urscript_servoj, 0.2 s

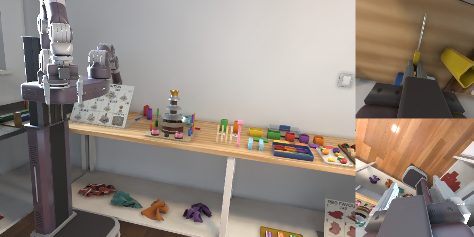R joints 46 -13 48 97 0 49 0, 275 -407 1137, 0 0 -100, -71 -70 0, 94. L joints 106 74 29 30 0 45 167, -87 692 833, 0 2 -100, -100 -5 0, 11. Torso joints 824. Base. Camera 896 -1207 1337, -24 94 -25, 96 26 6
servoj([0.7968, -0.2299, 0.8350, 1.6875, 0.0045, 0.8518, -0.0039]) # right
rq_move(0) # right
servoj([1.8550, 1.2939, 0.5101, 0.5313, 0.0017, 0.7888, 2.9063]) # left
rq_move(225) # left
set_torso([0.824])
set_base([0.000, 0.000, 0.0000])

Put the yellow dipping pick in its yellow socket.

servoj([0.7983, -0.2278, 0.8349, 1.6857, 0.0052, 0.8521, -0.0058]) # right
servoj([1.8581, 1.0000, 0.6979, 0.6990, 0.0278, 0.6279, 2.8917]) # left
rq_move(233) # left
set_base([0.000, 0.000, -0.0001])
